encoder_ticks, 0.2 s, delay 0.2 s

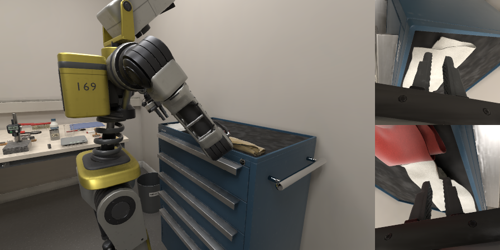R joints 40 7 -63 122 -160 98 173, 374 79 444, 50 38 -78, -87 20 -46, 18. L joints 108 103 -119 133 -104 50 -51, 365 329 445, 51 -26 -82, 86 18 48, 18. Torso joints 483. Base. Camera -117 -626 614, 55 81 -20, 83 -56 0
2506,2126,1337,3434,225,3163,4014,18,3277,3223,698,3566,860,2616,1473,18,483,0,0,2048

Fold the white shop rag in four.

2577,2156,1404,3443,394,3215,3877,18,3283,3166,749,3525,945,2703,1334,18,483,0,0,2048
